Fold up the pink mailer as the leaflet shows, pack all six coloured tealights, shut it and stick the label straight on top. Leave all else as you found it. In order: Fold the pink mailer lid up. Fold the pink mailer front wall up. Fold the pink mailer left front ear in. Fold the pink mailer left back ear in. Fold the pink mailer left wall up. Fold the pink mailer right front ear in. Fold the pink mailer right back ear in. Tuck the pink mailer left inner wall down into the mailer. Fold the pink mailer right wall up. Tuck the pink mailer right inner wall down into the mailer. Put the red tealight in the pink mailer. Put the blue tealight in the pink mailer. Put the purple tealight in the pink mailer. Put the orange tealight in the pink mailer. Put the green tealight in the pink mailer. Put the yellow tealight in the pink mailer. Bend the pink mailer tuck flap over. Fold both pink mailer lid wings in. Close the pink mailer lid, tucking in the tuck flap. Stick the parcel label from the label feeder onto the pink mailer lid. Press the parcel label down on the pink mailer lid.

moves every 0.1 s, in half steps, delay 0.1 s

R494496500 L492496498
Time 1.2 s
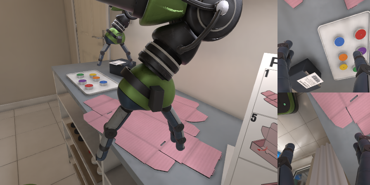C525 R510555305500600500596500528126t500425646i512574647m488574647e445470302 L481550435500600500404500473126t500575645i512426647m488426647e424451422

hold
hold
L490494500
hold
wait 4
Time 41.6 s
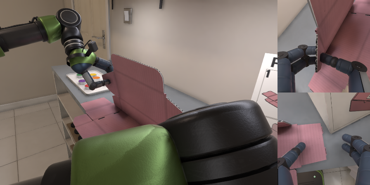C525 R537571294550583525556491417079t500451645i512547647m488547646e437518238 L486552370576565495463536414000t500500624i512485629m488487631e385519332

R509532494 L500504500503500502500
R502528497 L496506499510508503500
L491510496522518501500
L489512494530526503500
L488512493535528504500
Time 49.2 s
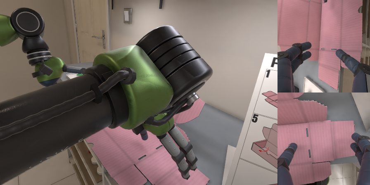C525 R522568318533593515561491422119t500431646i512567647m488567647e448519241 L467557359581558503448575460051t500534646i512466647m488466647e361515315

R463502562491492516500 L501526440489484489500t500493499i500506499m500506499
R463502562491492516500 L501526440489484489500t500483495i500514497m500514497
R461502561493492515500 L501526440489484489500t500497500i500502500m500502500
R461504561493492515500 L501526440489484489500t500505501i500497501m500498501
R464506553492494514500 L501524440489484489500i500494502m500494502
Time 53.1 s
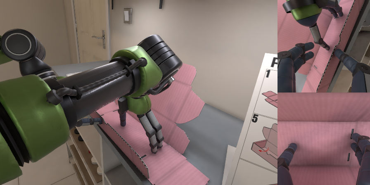C525 R509575339513599509569498428119t500431645i512567647m488568647e460518255 L483560346587546516473574438044t500532646i512471647m488471647e357515322

L542514534494502505500
Rm500499500 L538520532491504508500
L529518525491504508500
hold
Rt500504502 Lt500498500
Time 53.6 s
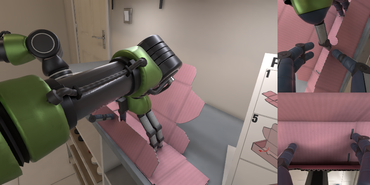C525 R509575339513599510569498428120t500431645i512567647m488567646e460518255 L490562351586549513469570436038t500526645i512471647m488471647e368518324

Lt500499500
Lt500501501
Rt500505502 Lt500502501
Lt500502501
Lt500503501
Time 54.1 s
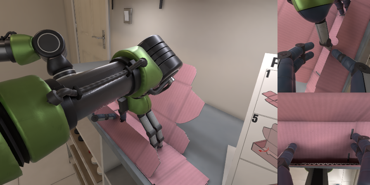C525 R509575339513599510569498428120t500431646i512567647m488567646e460518255 L491563352586550511468569435038t500526645i512471647m488471647e369518325

Rt500505501m500499501 Lt500503501
Lt500504501
Lt500505501
L498502499501498498500
L486494489506496495500t500505501
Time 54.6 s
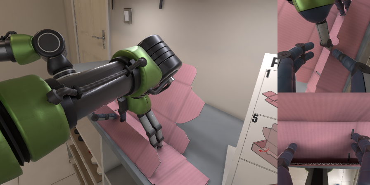C525 R509575340513599510569498428119t500431645i512567647m488568647e460518255 L491563352586550511468569435039t500527645i512471647m488471647e370518325

L471486475512496491500t500505501
Rt500505502 L457482464512496491500t500505500
L447484457
Rm500498500 L442488453
L444490455
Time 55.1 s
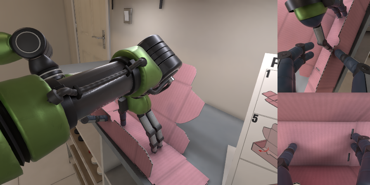C525 R509575339513599509569498428119t500431645i512567647m488568647e460518255 L485560347587546516472574439045t500533646i512471647m488471647e360516323

L457494467t500499500
Rm500498501 Lt500497500
hold
L497500498
Rt500506502
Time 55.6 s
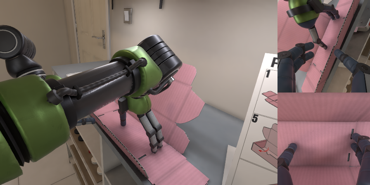C525 R509575339513599510569498428119t500431645i512567647m488568647e460518255 L478559342587546517473574439043t500531646i512471647m488471647e351513322

Lt500499500
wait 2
R498514496 L495500506492488501500t500508500i500492500m500492500
R498512496 L489500511484474505500t500516500i500483500m500483500
L485498516477464507500t500524500i500476500m500476500
R499510494 L482498517473460509500t500525500i500475500m500475500
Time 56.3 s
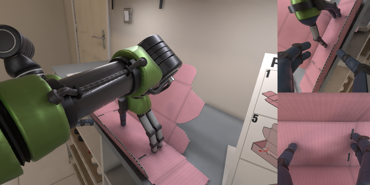C525 R509575339513599509569498428119t500431645i512567647m488567647e460518255 L477559343585548521477571433063t500541646i512461647m488461647e350513322

R500510493m500498500 L481498518471460508500
R503510490 L481498518471460508500
R504510488 L481498518474460508500
R503510487t500507503 L482498517474460508500
R504510485t500508503m500501500 L482498517473460509500
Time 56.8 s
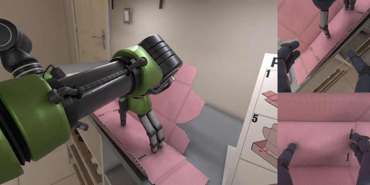C525 R510575339514599509569497428120t500429645i512567647m488565647e460518255 L473559347575557533494555417105t500562646i512440647m488440647e349512322

R504510485t500510503 L481498518473458509500
R504510485 L479502521473458509500
R505510486t500511503m500501500 L475506526473458509500
R505510486t500511503m500501500 L472514534474460508500
R505510486t500511503 L467520540474460508500
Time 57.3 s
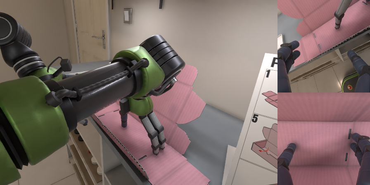C525 R510575338513599509569497428120t500430645i512567647m488567647e459518254 L469559352561569540516539409105t500562646i512440647m488440647e349512321

R505510486t500511503 L463524545474460508500
R505510486t500511503 L462526546473460509500
R505510486 L462526546473460509500
R505510486 L462526546473458509500
R504512488t500510502 L462526546473458509500
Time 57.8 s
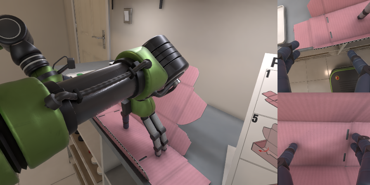C525 R512575336513599509569497428118t500432646i512567647m488567647e459518254 L461564361545579541539524411105t500562646i512440647m488440647e352513315

R503514490 L462526546473458509500
R502516491t500509502 L461526548473460509500
R502518491 L463526545476462509500
L473518532482472507500
hold
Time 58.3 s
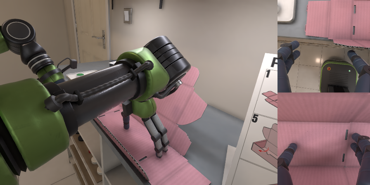C525 R512575336513599510569498428119t500431645i512567647m488567647e460518253 L453570370530589535561511422105t500562646i512440647m488440647e358514311

L494504505
hold
Rt500510503
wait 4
Rm500501500 L501500498
Rt500511504
hold
hold
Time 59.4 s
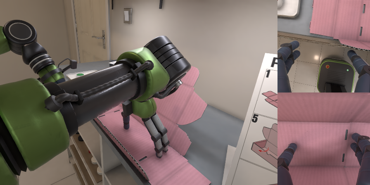C525 R512575336513599509569498428119t500431645i512567647m488567647e460518254 L452571371527590534565509424105t500562646i512440647m488440647e359514310

Rt500511503
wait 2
R499512492t500507501i500495500m500495500 L486462489490500503500
R499508492t500505500 L476430482480502507500
R499502492 L484420491471504508500
R498496493t500507501i500498500m500495501 L508436509467506510500
